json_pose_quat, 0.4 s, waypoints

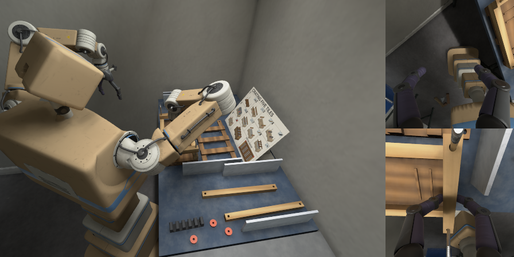R 307 -242 115, -1 -1 -100, -85 -52 1, 21, tips 0 -19 146, 0 19 147. L 384 203 292, 0 0 -100, 0 -100 0, 100, tips 0 59 146, 0 -58 147. Base. Camera -233 -518 821, 69 26 -68, 37 -93 2
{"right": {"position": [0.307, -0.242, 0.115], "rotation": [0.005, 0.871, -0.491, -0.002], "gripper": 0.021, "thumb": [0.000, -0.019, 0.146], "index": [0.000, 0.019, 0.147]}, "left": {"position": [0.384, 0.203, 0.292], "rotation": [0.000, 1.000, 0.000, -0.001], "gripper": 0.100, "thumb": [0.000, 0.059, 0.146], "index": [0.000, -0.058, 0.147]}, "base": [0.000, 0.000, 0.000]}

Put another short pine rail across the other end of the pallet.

{"right": {"position": [0.307, -0.241, 0.085], "rotation": [0.004, 0.871, -0.491, -0.001], "gripper": 0.006, "thumb": [0.000, -0.012, 0.144], "index": [0.000, 0.007, 0.143]}}
